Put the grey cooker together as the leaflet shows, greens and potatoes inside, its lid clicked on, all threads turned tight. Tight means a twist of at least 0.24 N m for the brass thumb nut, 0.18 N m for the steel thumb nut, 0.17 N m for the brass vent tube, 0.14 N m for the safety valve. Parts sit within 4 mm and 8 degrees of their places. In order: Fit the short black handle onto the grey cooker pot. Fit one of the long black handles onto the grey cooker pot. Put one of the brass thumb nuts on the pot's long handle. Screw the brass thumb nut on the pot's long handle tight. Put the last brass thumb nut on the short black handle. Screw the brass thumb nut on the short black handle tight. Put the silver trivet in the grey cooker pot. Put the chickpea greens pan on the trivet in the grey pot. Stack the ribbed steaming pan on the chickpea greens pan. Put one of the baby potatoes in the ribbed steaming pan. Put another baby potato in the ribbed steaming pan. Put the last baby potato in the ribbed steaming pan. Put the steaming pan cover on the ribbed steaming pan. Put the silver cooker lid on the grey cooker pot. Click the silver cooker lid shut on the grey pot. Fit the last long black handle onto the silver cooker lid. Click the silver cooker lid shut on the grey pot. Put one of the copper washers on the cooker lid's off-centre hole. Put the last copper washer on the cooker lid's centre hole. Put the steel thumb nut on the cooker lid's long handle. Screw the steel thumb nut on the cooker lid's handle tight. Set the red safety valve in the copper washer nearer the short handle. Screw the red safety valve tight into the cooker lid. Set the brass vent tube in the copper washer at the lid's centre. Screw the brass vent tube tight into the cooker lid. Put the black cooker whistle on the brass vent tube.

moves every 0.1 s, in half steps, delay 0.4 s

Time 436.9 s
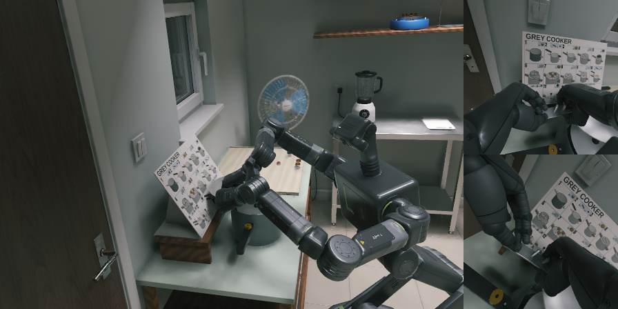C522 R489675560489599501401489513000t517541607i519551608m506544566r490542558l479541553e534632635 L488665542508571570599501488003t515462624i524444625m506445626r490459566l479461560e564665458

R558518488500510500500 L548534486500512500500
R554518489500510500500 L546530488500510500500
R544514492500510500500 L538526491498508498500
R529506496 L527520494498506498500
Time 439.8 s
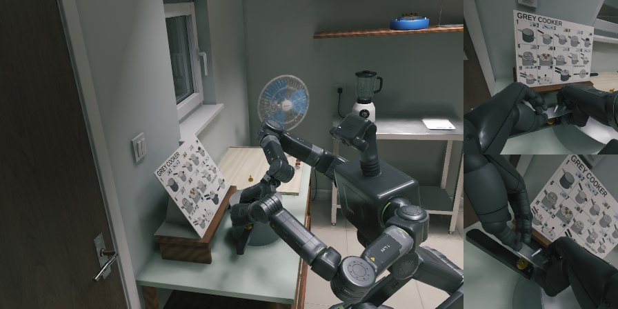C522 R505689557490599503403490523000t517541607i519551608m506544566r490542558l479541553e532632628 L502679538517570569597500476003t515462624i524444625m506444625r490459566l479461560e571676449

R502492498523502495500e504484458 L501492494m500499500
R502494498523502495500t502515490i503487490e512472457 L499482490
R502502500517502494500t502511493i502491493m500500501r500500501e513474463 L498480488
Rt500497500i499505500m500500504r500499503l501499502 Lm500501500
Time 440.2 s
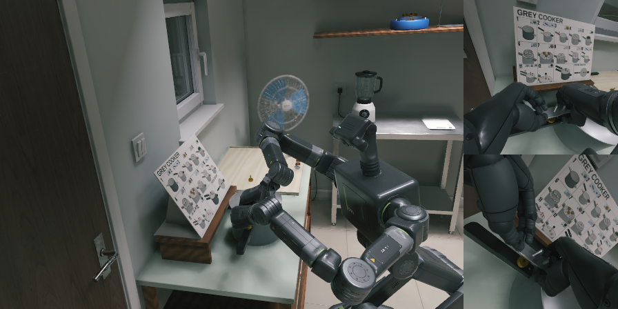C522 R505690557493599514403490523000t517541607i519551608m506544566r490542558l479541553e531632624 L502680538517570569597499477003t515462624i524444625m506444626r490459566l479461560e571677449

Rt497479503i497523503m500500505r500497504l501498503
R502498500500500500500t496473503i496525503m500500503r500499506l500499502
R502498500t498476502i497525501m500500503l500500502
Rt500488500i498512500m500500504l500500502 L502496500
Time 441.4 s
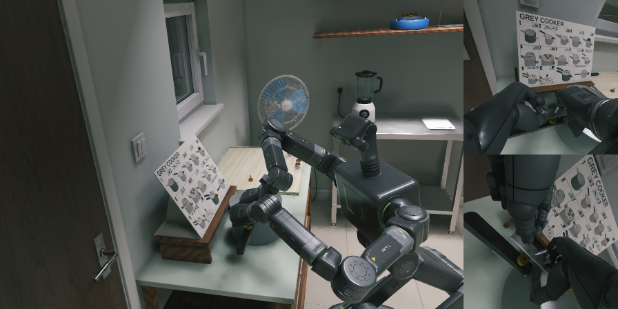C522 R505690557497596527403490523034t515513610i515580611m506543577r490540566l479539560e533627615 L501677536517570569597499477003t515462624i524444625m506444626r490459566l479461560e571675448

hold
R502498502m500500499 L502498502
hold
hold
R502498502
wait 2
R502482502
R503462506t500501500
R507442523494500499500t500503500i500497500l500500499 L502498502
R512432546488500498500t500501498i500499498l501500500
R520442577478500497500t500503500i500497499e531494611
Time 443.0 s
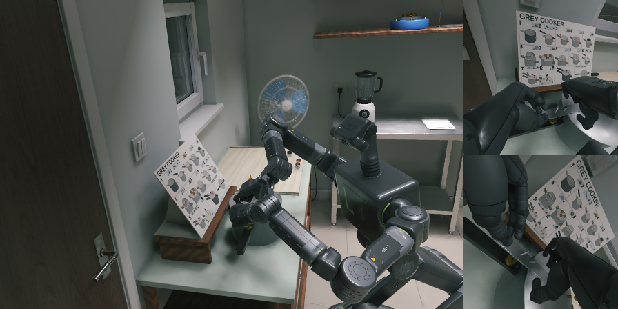C522 R506681562498597524403492523031t515515609i515578610m506543574r490540566l479539559e536624623 L501677536517570569597499477003t515462624i524444625m506444626r490459566l479461560e571675449

R513518540490500499500 L502496498
R508510517496500499500 L504488499497500504500
L504478499491500507500t500503500i500497500m500497500
R502498500 L508482501479498517500t500509500i500491500m500492500
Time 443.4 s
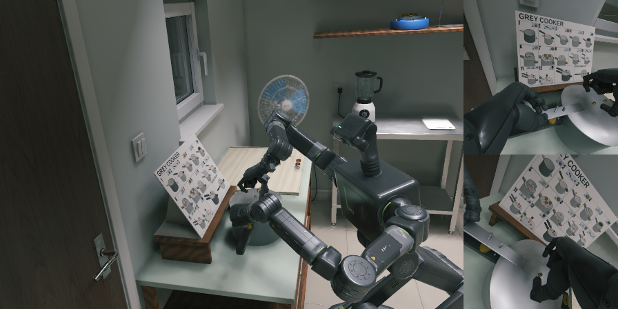C522 R511679580499600505403498524030t515516609i516578609m506543574r490540566l479539560e544630651 L501677536517571569597499477003t515462624i524444625m506444626r490459566l479461560e571675449

L511492506468498526500t500514500i500486500m500487500e502458498
L513502508459498531500t500517500i500483500m500484500e502452500
L513502508455496534500t500513500m500487500
L513506508455492536500i500493500
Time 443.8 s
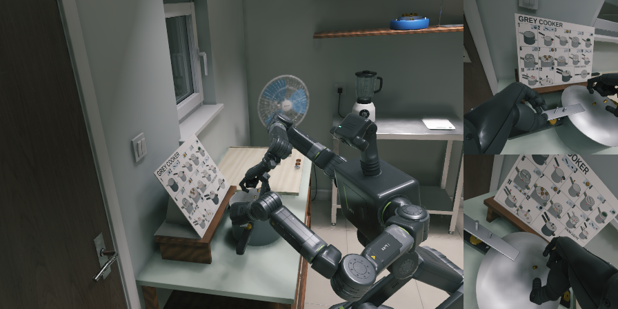C522 R512681586500600500403500524032t515514608i516579609m506543574r490540567l479539560e546635658 L501676536516573567597501477004t515462624i524444625m506443626r490459566l479461560e571673449

L513506510457490535500
L513504510459490533500
L511504508464490529500
L509504505473490523500
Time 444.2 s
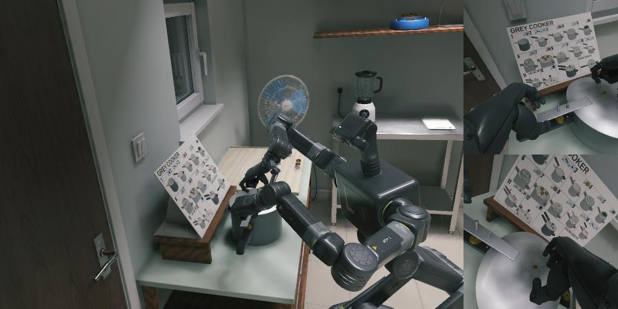C522 R512681586500600500403500524032t515514608i516579609m506543574r490540567l479539560e546635658 L503676537498589545596514477039t515480624i524426625m506426626r490459566l479461560e571664449

L508504503482494514500
L504500501491496507500
hold
hold
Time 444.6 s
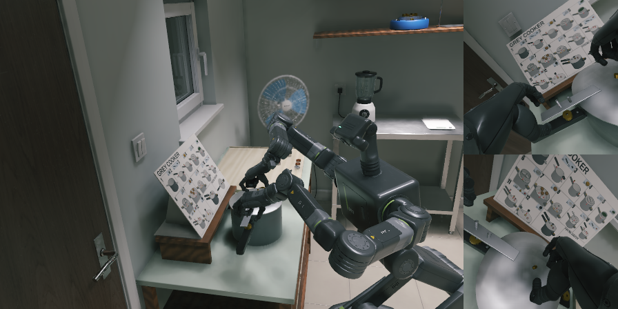C522 R512681586500600500403500524032t515514608i516579609m506543574r490540567l479539560e546635658 L504678538474595517593530477044t515483624i524424625m506423626r490459566l479461560e570657452

hold
hold
hold
hold
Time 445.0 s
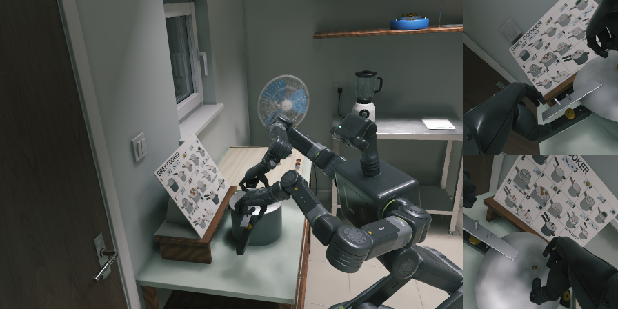C522 R512681586500600500403500524032t515514608i516579609m506543574r490540567l479539560e546635658 L504678538467594508591534477044t515483624i524424625m506423626r490459566l479461560e569655454

hold
hold
hold
hold
R503496496 L505498497
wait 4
R504504499
R504508499
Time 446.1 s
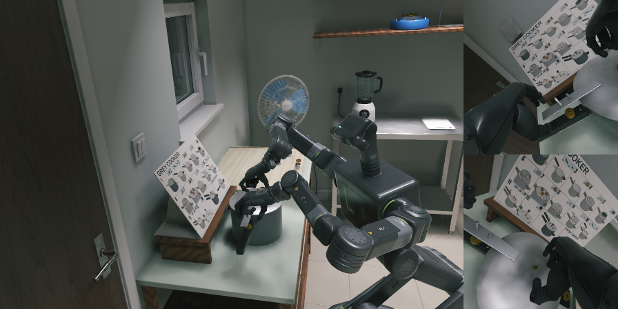C522 R512681585500600500403500524032t515514608i516579609m506543574r490540567l479539560e546634658 L504679537467594508591534477044t515483624i524424625m506423626r490459566l479461560e569655454

R502510498
R502508498
R505508497
R505508497
R503510496
R502510498
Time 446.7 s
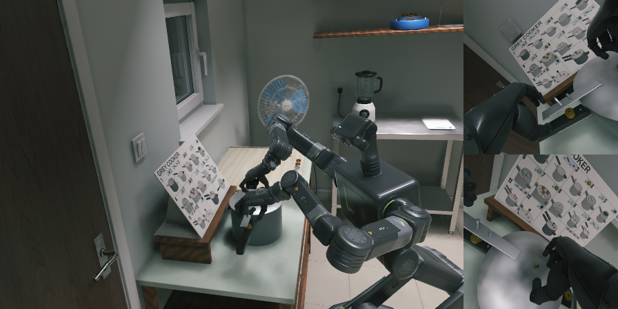C522 R512683585500600500403500524032t515514608i516579609m506543574r490540567l479539560e546635658 L504679537467594508591534477044t515483624i524424625m506423626r490459566l479461560e569655454

R502510498
R502508498
R502508498
R504510499
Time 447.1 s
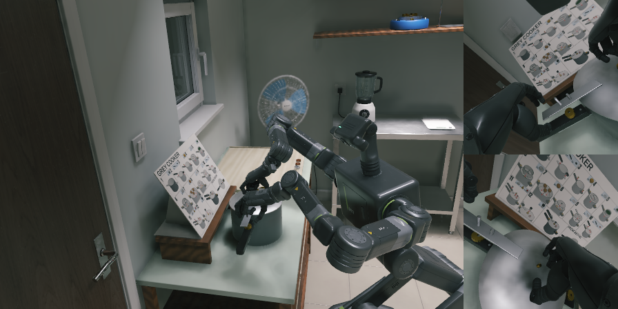C522 R512685585500600500403500524032t515514608i516579609m506543574r490540567l479539560e545636658 L504679538467594508591534477044t515483624i524424625m506423626r490459566l479461560e569655454

R504514499
R502518498500500498500t500500501 L500498498
R502522500
R502526500
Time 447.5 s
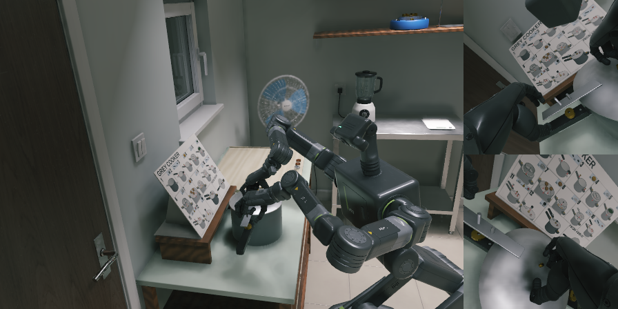C522 R512687585500600500403500524032t515514608i516579609m506543574r490540567l479539560e544636658 L504678538467594508591534477044t515483624i524424625m506423626r490459566l479461560e569655454

R500498500500500498500
Rt501499502
hold
Rt501500500
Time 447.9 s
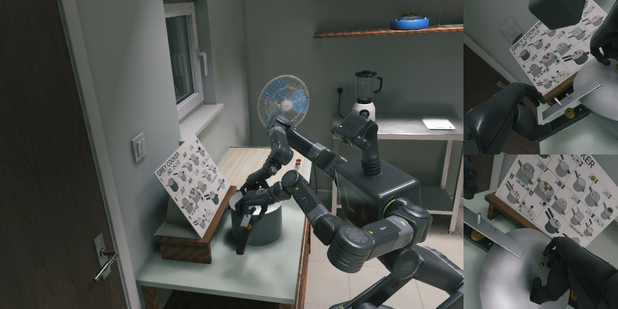C522 R512687585499600500403499525032t515515607i516580608m506543574r490540567l479539560e544637658 L504678537467594508591534477044t515483624i524424625m506423626r490459566l479461560e569655454

R504500499
hold
R504496499
R504486499
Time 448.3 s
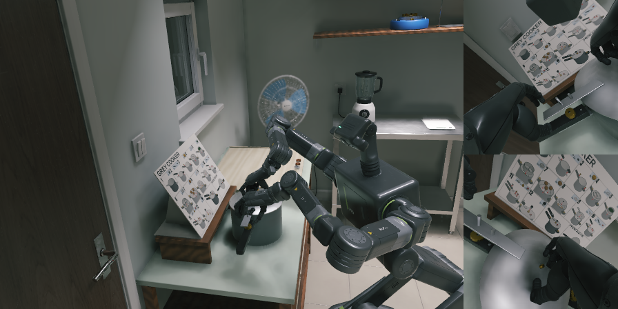C522 R512687585500600500403500525032t515514609i516579609m506543574r490540567l479539560e544637658 L504679537467594508591534478044t515483624i524424625m506423626r490459566l479461560e569655454

R504474499
R502458498
R502456500
R502462500
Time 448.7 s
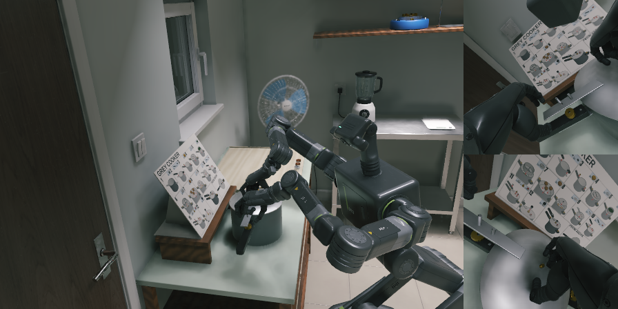C522 R512687585500600500403500525032t516515608i516579609m506543574r490540567l479539560e544637658 L504678537467594508591534477044t515483624i524424625m506423626r490459566l479461560e569655454

R502474498
hold
hold
hold
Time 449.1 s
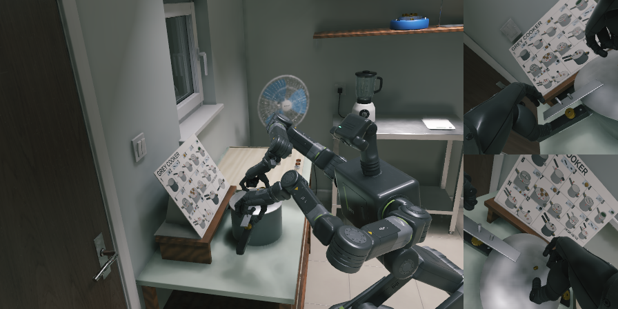C522 R512680585500600500403500525032t516515608i516579609m506543574r490540567l479539560e545635658 L504678537467594508591534477044t515483624i524424625m506423626r490459566l479461560e569655454

hold
Rt501497506i500505507m499500508
Rt502489513i502515514m499508528
Rt499480514i506522513m499535545
Rt497479509i505518507m501557540
Rt499485502m501552521
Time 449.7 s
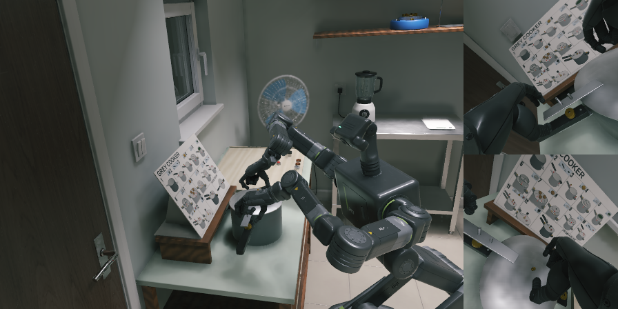C522 R512677585500600500403500525032t516514609i516580610m506543575r490540567l479539560e546634657 L504678537467594508591534477044t515483624i524424625m506423626r490459566l479461560e569655454

Rt500493499i504503500m501528503
Ri503501500m500512499
Rm500505500
hold
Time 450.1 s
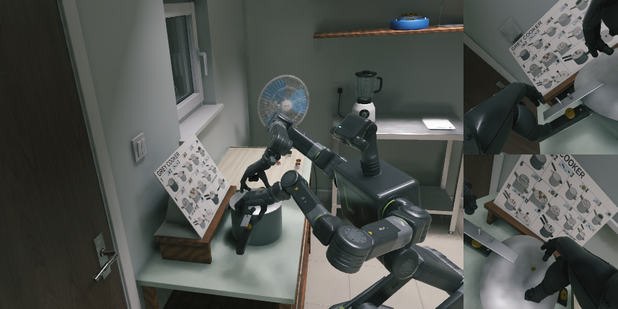C522 R512678585500600500403500525088t515492624i520604624m506586625r490540567l479539560e546634657 L504678537467594508591534477044t515483624i524424625m506423626r490459566l479461560e569655454

hold
R496496518502498500500t499508501i500496501m500496500 L510498483500496498500
R487492539504498499500t499514501i500491501m500490500e516512528 L521498463499492496500
R475490565506500499500t500515501i500488501m500488500e526522544 L533496438497486492500
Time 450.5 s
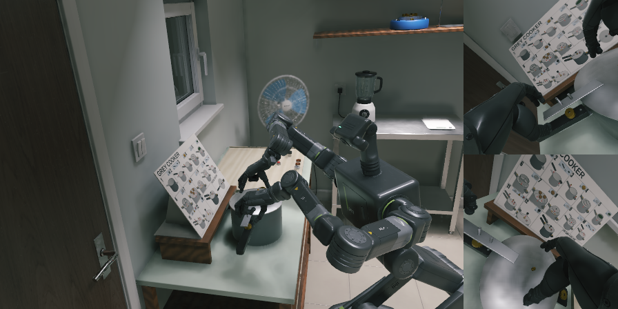C522 R512678585500600500403500525096t516488623i523606624m506606625r490540567l479539560e546634657 L504678537467594508591534477044t515483624i524424625m506423626r490459566l479461560e569655454

R466486584506500499500t500513500i500488500m500488500e533534555 L543494419498482488500
R461486598506500499500t500513500i500489500m500488500e535544557 L549496406498478486500
R458486603508500499500t500515500i500489500m500488500e535546553 L552494398498478486500
R459486605510500499500t500508500i500489500m500488500e534542545 L554494396498478486500
